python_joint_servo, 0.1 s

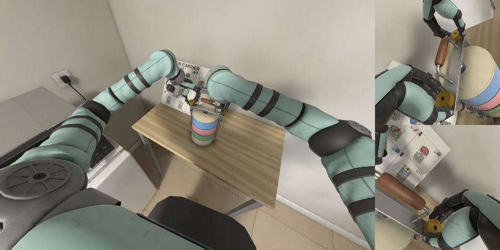R joints 82 19 -61 89 94 -136 145, 500 31 235, 1 0 -100, 94 -34 1, 21, tips 12 23 104, 20 55 105, 5 58 105. L joints 55 51 -31 97 104 -91 20, 520 173 234, 0 0 -100, -61 79 0, 20, tips 14 -23 105, 20 -58 106, 5 -55 105. Torso joints 355. Base. Head 20 47. Camera 86 30 593, 61 23 -76, 34 -94 -1
right.servo_j([1.435, 0.324, -1.057, 1.553, 1.636, -2.380, 2.526])
right.gripper.move(0.021)
right.move_thumb(0.012, 0.023, 0.104)
right.move_index(0.020, 0.055, 0.105)
right.move_middle(0.005, 0.058, 0.105)
left.servo_j([0.953, 0.889, -0.543, 1.700, 1.819, -1.587, 0.351])
left.gripper.move(0.020)
left.move_thumb(0.014, -0.023, 0.105)
left.move_index(0.020, -0.058, 0.106)
left.move_middle(0.005, -0.055, 0.105)
torso.move(0.355)
base.move(0.000, 0.000, 0.000)
head.move(0.349, 0.824)

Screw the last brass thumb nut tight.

right.servo_j([1.466, 0.316, -1.088, 1.527, 1.698, -2.421, 2.640])
right.gripper.move(0.020)
left.servo_j([0.959, 0.882, -0.537, 1.669, 1.877, -1.607, 0.263])
left.gripper.move(0.019)
left.move_thumb(0.013, -0.023, 0.105)
head.move(0.347, 0.823)
